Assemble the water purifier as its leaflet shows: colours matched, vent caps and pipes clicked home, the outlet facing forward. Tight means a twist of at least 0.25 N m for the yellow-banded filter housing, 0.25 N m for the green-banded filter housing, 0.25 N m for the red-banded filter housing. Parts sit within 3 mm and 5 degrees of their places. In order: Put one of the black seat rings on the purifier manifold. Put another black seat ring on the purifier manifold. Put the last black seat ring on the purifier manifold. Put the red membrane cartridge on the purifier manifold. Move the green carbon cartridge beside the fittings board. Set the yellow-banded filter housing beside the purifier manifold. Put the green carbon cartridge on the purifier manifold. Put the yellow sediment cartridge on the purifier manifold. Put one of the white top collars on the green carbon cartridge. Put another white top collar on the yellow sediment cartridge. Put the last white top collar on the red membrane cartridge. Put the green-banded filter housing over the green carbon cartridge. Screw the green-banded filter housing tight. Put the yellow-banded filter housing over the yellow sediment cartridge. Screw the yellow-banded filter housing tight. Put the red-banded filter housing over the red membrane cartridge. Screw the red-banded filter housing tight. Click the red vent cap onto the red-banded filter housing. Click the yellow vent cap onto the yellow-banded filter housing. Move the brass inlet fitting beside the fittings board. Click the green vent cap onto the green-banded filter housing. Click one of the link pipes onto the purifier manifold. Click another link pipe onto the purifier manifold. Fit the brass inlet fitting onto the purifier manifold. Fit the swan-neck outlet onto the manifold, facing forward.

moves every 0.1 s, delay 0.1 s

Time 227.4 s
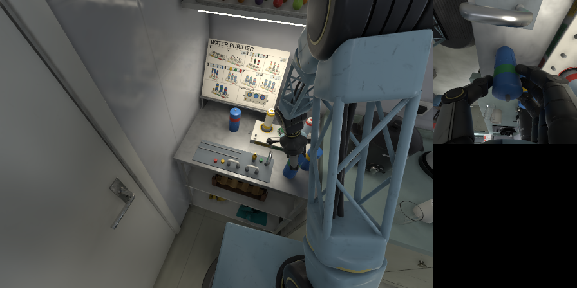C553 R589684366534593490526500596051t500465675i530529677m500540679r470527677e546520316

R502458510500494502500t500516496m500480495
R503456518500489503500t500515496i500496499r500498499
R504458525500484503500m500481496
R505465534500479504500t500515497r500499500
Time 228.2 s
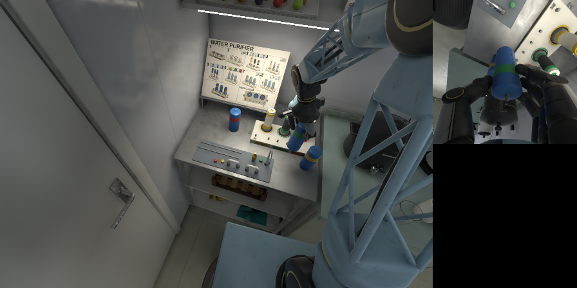C553 R591653387528596505480500598051t500465676i530528677m500539679r470528677e558510298

R507478545503472501500t500513496
R506478544504472500500t500512497i500498499m500483496r500499500
R506478543504472499500
R506482541504474498500
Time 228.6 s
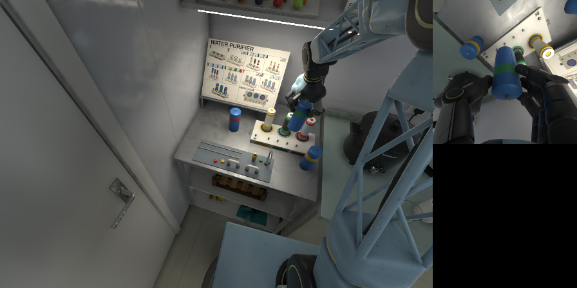C553 R594643407521596519442497581051t500465676i530529677m500539679r470528677e564510300

R506488536504477498500
R504497525504484499500
R502507514503491499500
R500515506
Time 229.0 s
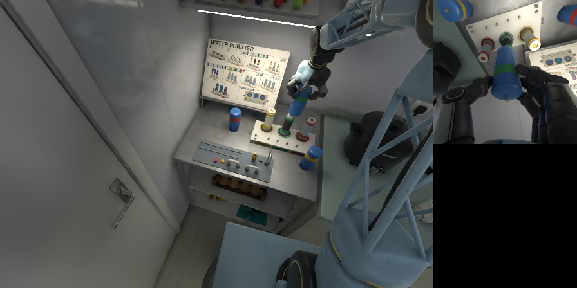C553 R596638422515594529418496557051t500465676i530529676m500539679r470528677e570513304

R499517502501499500500
R500511499
hold
R500499499
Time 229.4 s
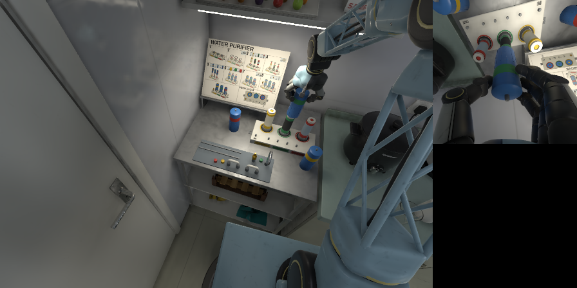C553 R596644424515594531416495554051t500465676i530529676m500539679r470528677e571514307

hold
hold
hold
R497503500500500499500
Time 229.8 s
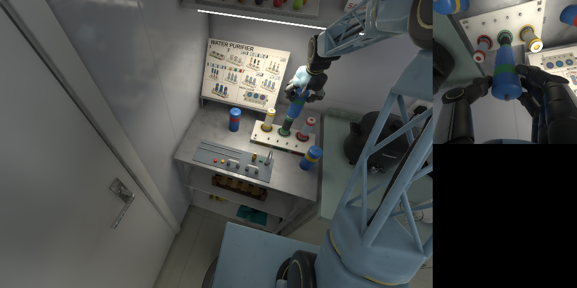C553 R596644424515594531416495554051t500465676i530529676m500539679r470528677e571514307

R495507501500500498500
R496511501
R498515501
R500520500
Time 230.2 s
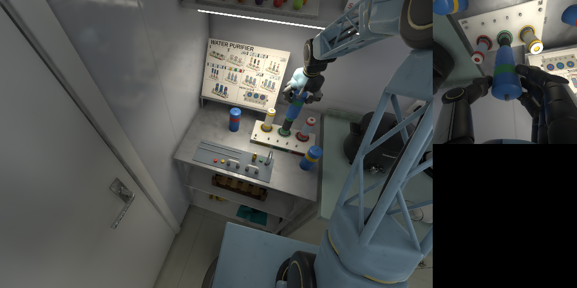C553 R595647424516594531416497554051t500465676i530529676m500539679r470528677e570515309

R500525500
R500528500
R501531499
R500533499
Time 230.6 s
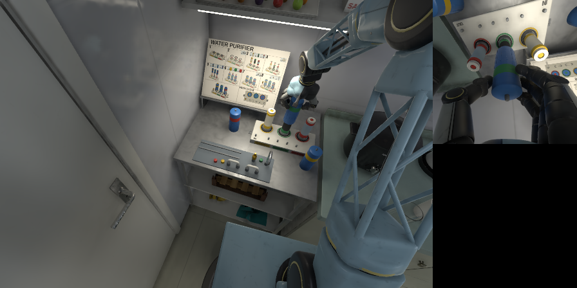C553 R594657425516594531416497554051t500465676i530529676m500539679r470528677e570519315

R499532499
R500525500
R501517500
R500509499
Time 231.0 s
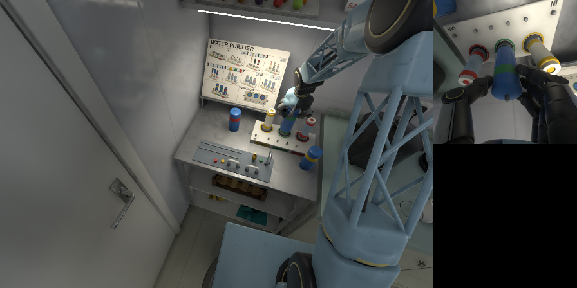C553 R595671424516594531416497554051t500465676i530529676m500539679r470528677e570524323

hold
hold
hold
R501502500
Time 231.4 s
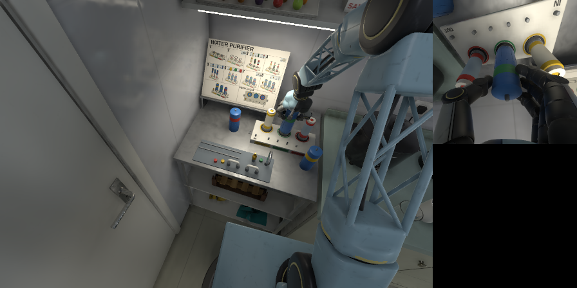C553 R595673424516594531416497554051t500465676i530529676m500539679r470528677e570525324

R501506500
R500507499
R500505499i500497499m500482496r500498499
R500502500
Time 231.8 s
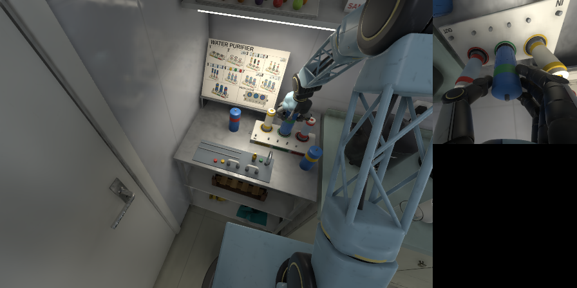C553 R595676424516594531416497554051t500465676i530529676m500539679r470528677e570526325

R500501500
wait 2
Rt500507499i500498500m500491499r500499500
Rt500501500i500500501m500499500r500500501
Rt500499500i500501500m500501500r500501500
hold
Rt500499500i500502500m500501500r500502500
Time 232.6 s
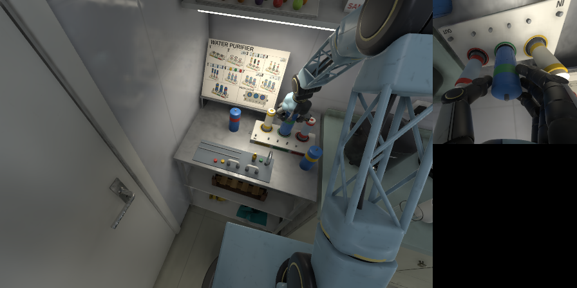C553 R595676424516594531416497554055t500462676i530529677m500541679r470528677e570526326

Ri500502500m500501500r500502500
Rt500495500i500506500m500505500r500506500
Rt500491500i500511501m500507500r500513501
Ri500510501m500505500r500512501
Rt500495500i500508501m500502500r500509501
Rt500499500m500499500
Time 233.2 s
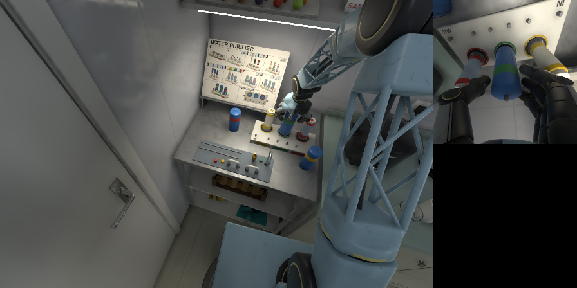C553 R595676424516594531416497554067t500456676i530539677m500547679r470539678e570526326

Rm500498499
Rm500497499r500501500
R500500500m500497500
R500500500499497499500m500498500
R500499500497491498500
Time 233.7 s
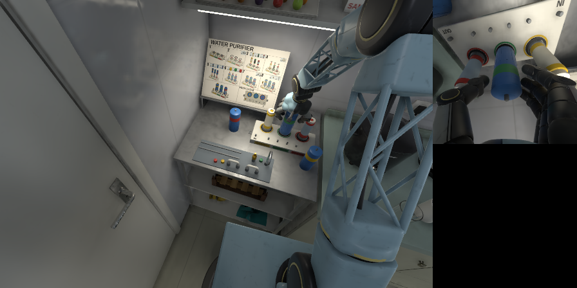C553 R595676424516594531416497554066t500455676i530542678m500544678r470542678e570526326

R500498501495484496500
R501498501492478495500
R500498501491473495500
R501498501491471495500
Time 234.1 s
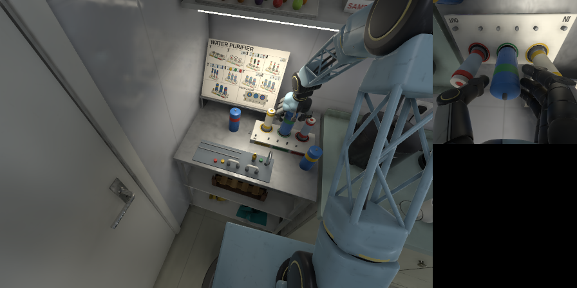C553 R594676424515595528406505534065t500455676i530542678m500543678r470542678e575527326

R501497501491470496500
R500497501491469496500
R500497501492469497500
R500498501492469497500
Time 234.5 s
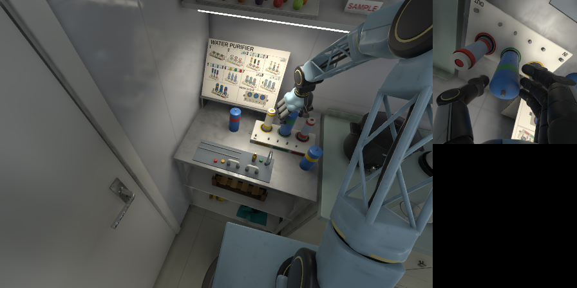C553 R595675425512597520402514487065t500455676i530542678m500543678r470543678e586529325

R500498501492469498500
R500498501493470499500
R501497501493470499500
R500497501493469499500
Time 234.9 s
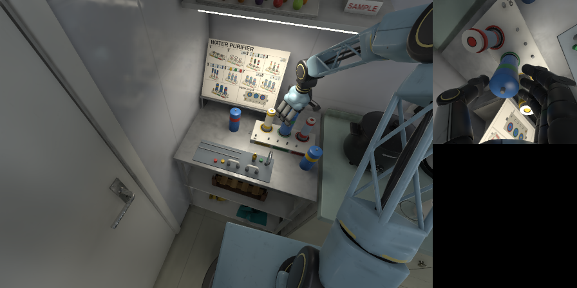C553 R594674425507599513420514442065t500455676i530542678m500543678r470543678e596533326

R499498501494468500500
R500498501494468501500
R501498501494470501500
R500499502495472501500
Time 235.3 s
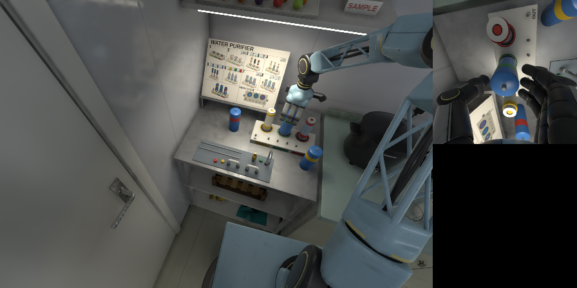C553 R594672425503600506456507410065t500455676i530542678m500543678r470543678e606538327

R500499501496476501500
R500498500497483502500
R500499500498490501500
hold
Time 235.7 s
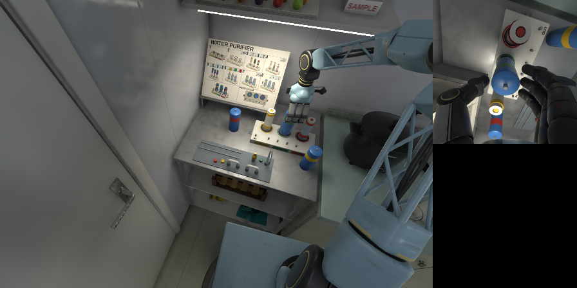C553 R594672425501600500491500400065t500455676i530542678m500543678r470543678e612543328

R499500500500499500500
hold
hold
Rt500504500i500497500m500497500r500497500
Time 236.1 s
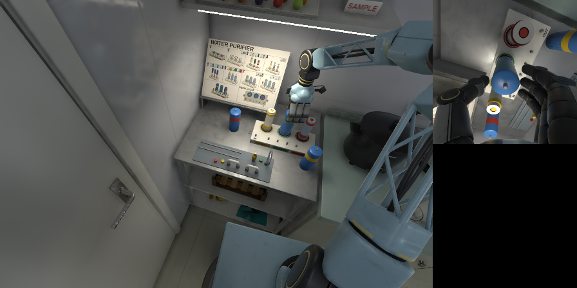C553 R594672425500600500495500400065t500455676i530542678m500543678r470543678e613543328

Rt500507500i500493500m500493500r500493500
R500500500500501500500t500510500i500490500m500490500r500490500
R500500500500503500500t500511500i500489500m500489500r500489500
R500500500500512500500t500506498i500499499m500497499r500499499
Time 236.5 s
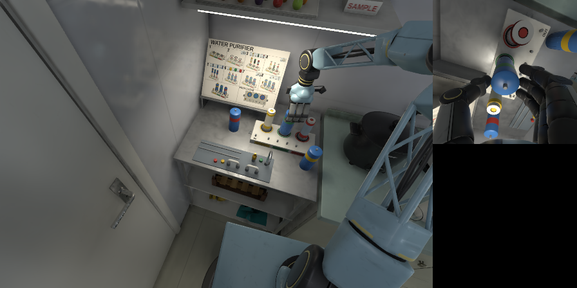C553 R594672425500600500494500400054t500461676i530535678m500538678r470535678e613543328

R500500500500523500500t500516495i500496498m500491497r500496498
R499500500500534500500t500527490i500492497m500485496r500492497
R499500500500542500500t500529490i500490497m500483496r500489497
R499499499500546499500t500531490i500489498m500478496r500488498
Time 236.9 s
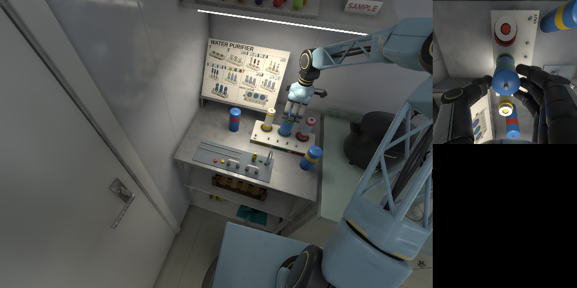C553 R594672425500600499455500411052t500464675i530528676m500539678r470528676e609542329

R498499498500546499500t500530490i500491499m500476495
R497499499501546499500m500475495
R497499499501547499500i500492498r500496499
R496499500500547499500
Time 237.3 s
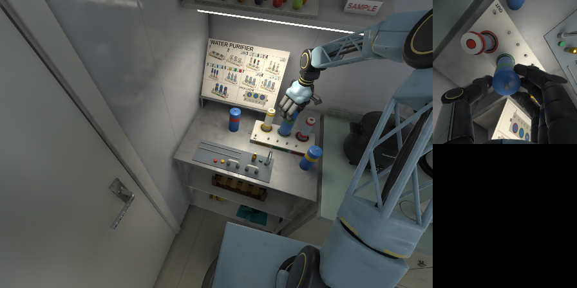C553 R594672426500600500408500461051t500465675i530526676m500539678r470522675e600538330

R496499500500547499500
R496499501501547499500
R496499501501548499500
R496499502500548499500
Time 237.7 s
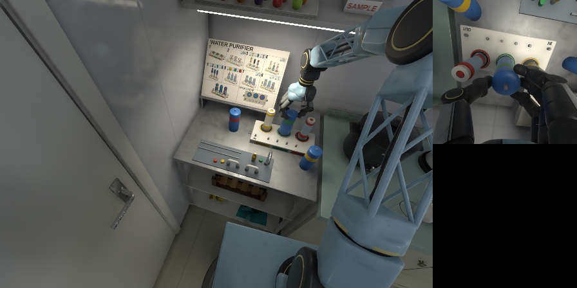C553 R595672425500600500405500532051t500464675i530525676m500539678r470522675e591536332

R496499503500548499500
R496499503500548499500
R496499504500549499500
R497499504500549499500
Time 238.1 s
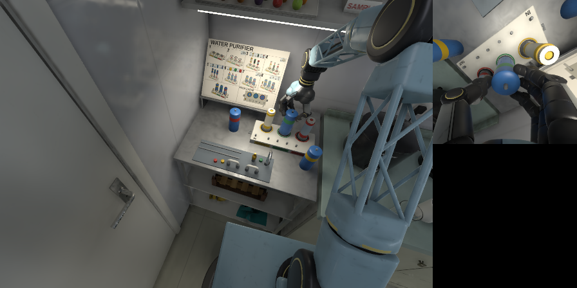C553 R595672425500600499451500587051t500464675i530525676m500538678r470522675e583535333

R497499504500548499500
R498500505500548499500i500494498m500478495r500498499
R498500505500548499500
R499499505500548499500
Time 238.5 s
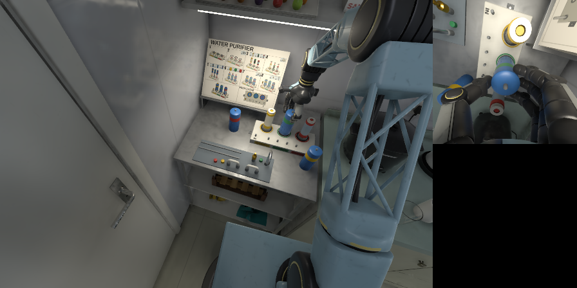C553 R595672425500600500522500597051t500464676i530524676m500538678r470521675e574534335

R499499505500549499500e474504507
R500500505500549499500
R500499505500548499500
R501499504500548499500
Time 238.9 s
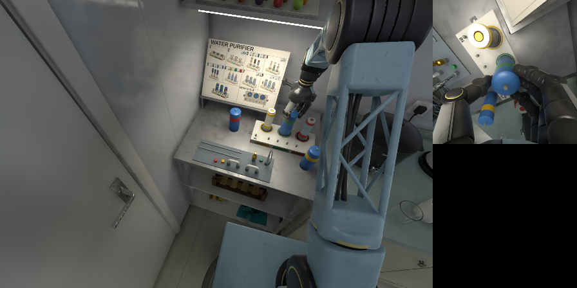C553 R594672425500600499582500557051t500464676i530524675m500538678r470522675e564535337

R501500504501548499500
R502500503501548499500
R502499503500548500500
R502499502500548500500
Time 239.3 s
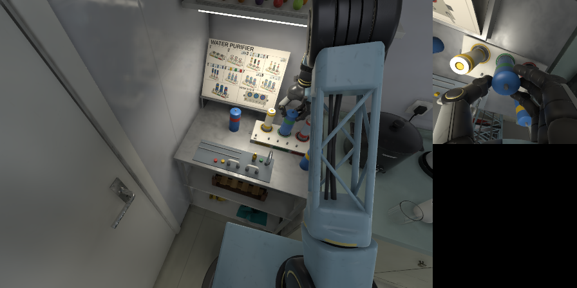C553 R594672425500600500599500488051t500465675i530525676m500539678r470522675e555537339

R502500502500547499500
R503500501500546499500t500528490i500494499m500476495
R503499500500546500500
R502499499501547500500
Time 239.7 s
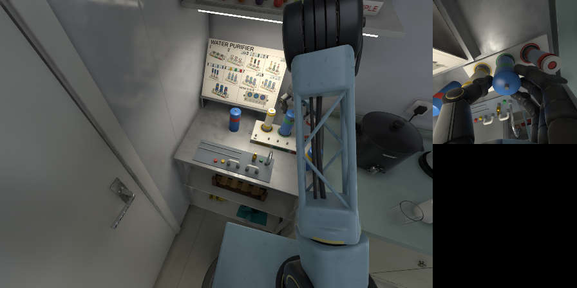C553 R594673425500600499567499426051t500465675i530526676m500540678r470523675e546540341

R502500499500547499500
R501500499500546500500
R501500498500546500500
R501500498500546500500t500526491
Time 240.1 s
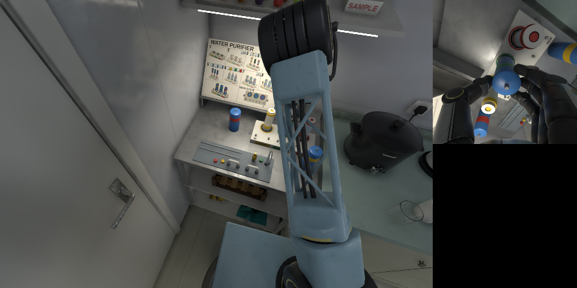C553 R594673426500600500503500400051t500465675i530526676m500540678r470523675e538544343

R500500498500541499500e480512505
R499499498500532499500
R499499498500519500500
hold
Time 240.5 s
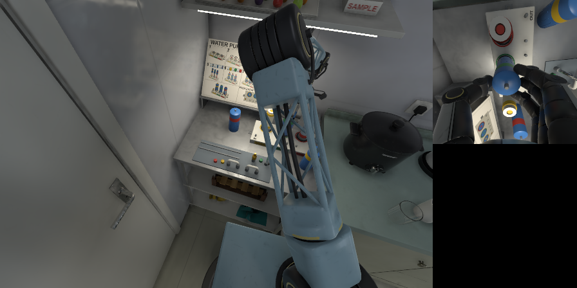C553 R594673426501600499450500413051t500465675i530525676m500540678r470523675e530550345

hold
Rt500523493i500495498m500480495r500497499
Rt500510498i500498500m500491499r500499500
R499499498t500499500i500501500m500500501r500501500
Rm500501500
R499500499i500501500r500501500
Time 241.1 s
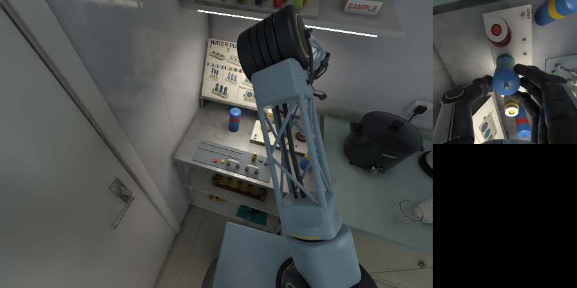C553 R594673426500600499448500415053t500463676i530526676m500540679r470523675e530550345

R499500499500497500500t500501500i500502500m500501500r500502500
R499500500500488500500t500499500i500503500m500503500r500503500
R500500500500477500500t500495500i500509501m500506500r500509501
R501500500500466500500t500492499i500513501m500507499r500515502
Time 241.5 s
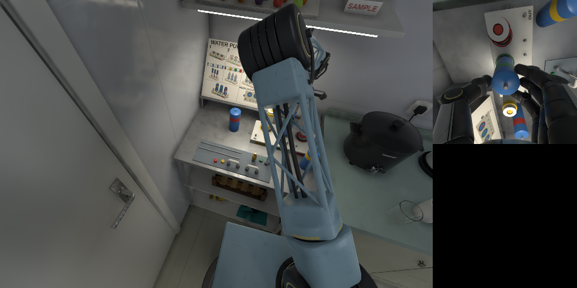C553 R594673426500600499455500411057t500461676i530528676m500541679r470525675e531549345

R501500499500458501500i500512501m500504499r500514502
R501499500500454501500t500497500m500501500r500510502
R502499500500454501500i500504501m500498500r500505501
R501499500500454501500m500497500
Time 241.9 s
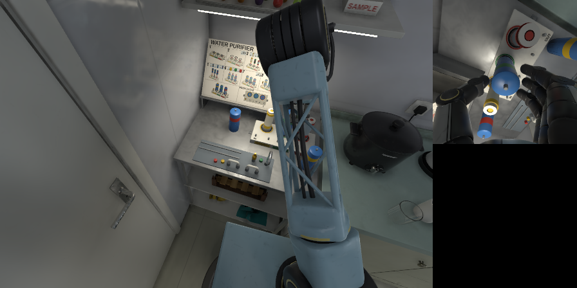C553 R595673426500600499514499401069t500455675i530540677m500547678r470540678e538545343

R500500500500454500500m500497500e516492495
R500499500500454500500m500497500r500501500
R500500500500455501500
R501500501500455501500
